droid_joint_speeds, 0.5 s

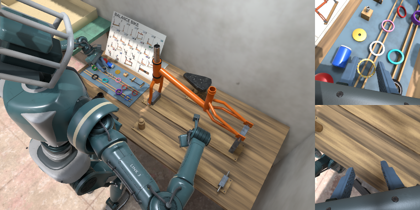R joints 88 107 -105 120 -85 57 -37, 317 -426 199, 26 26 -93, 71 -70 0, 54. L joints 37 53 -52 69 -79 61 -80, 493 321 50, 15 -56 -82, -96 -27 0, 38. Torso joints 399. Base. Camera -114 -582 1106, 45 35 -82, 61 -79 0

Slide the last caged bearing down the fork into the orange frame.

[0.00, 0.00, 0.00, 0.00, 0.00, 0.00, 0.00, 0.51, 0.20, 0.18, -0.02, 0.74, -0.21, 0.02, 0.86, 0.71, 0.000, 0.000, 0.000, 0.000]
